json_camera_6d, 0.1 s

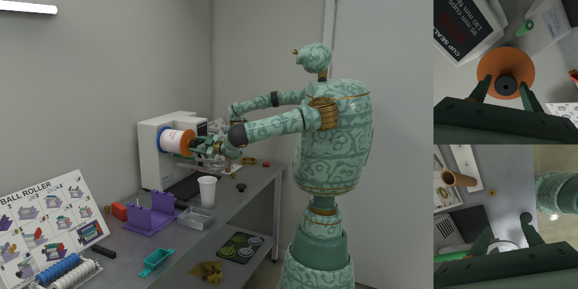R 101 18 1874, -1 96 27, 87 14 -47, 62. L -106 -2 1646, -87 -13 47, -36 81 -46, 60. Base. Camera 1520, -1 -96 -28
{"right": {"position": [0.101, 0.018, 1.874], "rotation": [0.489, -0.236, 0.840, 0.872, 0.142, -0.468], "gripper": 0.062}, "left": {"position": [-0.106, -0.002, 1.646], "rotation": [0.325, 0.569, 0.756, -0.364, 0.813, -0.455], "gripper": 0.060}, "base": [0.000, 0.000, 0.000]}

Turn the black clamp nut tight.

{"right": {"position": [0.101, 0.018, 1.874], "rotation": [0.489, -0.236, 0.840, 0.872, 0.141, -0.468], "gripper": 0.062}, "left": {"position": [-0.105, -0.003, 1.646], "rotation": [0.451, 0.159, 0.878, -0.188, 0.979, -0.081], "gripper": 0.060}, "base": [0.000, 0.000, 0.000]}
